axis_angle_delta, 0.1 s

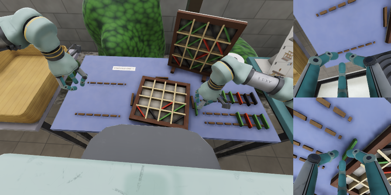R 430 -248 48, 0 1 -100, 0 100 1, 23, tips 0 -18 147, 17 11 147, -17 10 147. L 414 327 176, 0 0 -100, 21 -98 0, 21, tips 0 18 147, 17 -9 147, -16 -9 147. Base. Camera 95 5 599, 54 4 -84, 7 -100 0

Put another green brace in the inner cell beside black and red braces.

right position: 0.0 0.0 0.2; gripper: 2.1; thumb: 0.0 0.0 0.0; index: -0.1 -0.1 0.0; middle: 0.1 0.0 0.0
left position: 0.0 0.0 0.0; gripper: 2.1; index: 0.0 0.0 0.0; middle: 0.0 0.0 0.0
base: 0.0 0.0 0.0
